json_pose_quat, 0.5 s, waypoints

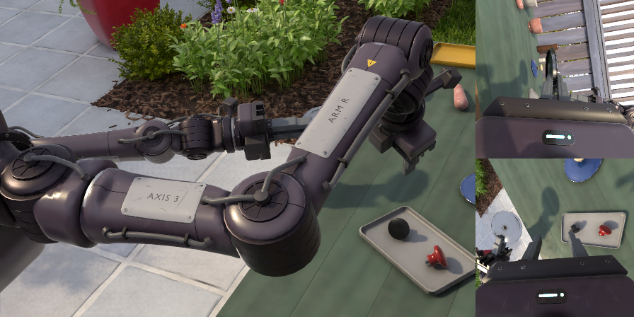R 502 -529 991, 42 19 -89, -40 -84 -37, 52. L 590 -328 949, 46 -89 2, -21 -9 97, 8. Camera -381 -838 1662, 67 47 -57, 49 -86 -13
{"right": {"position": [0.502, -0.529, 0.991], "rotation": [0.151, -0.940, 0.244, -0.183], "gripper": 0.052}, "left": {"position": [0.590, -0.328, 0.949], "rotation": [0.668, 0.695, 0.086, 0.250], "gripper": 0.008}}

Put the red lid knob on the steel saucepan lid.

{"right": {"position": [0.463, -0.602, 0.936], "rotation": [0.038, -0.882, 0.467, -0.039]}, "left": {"rotation": [0.669, 0.695, 0.086, 0.250], "gripper": 0.000}}
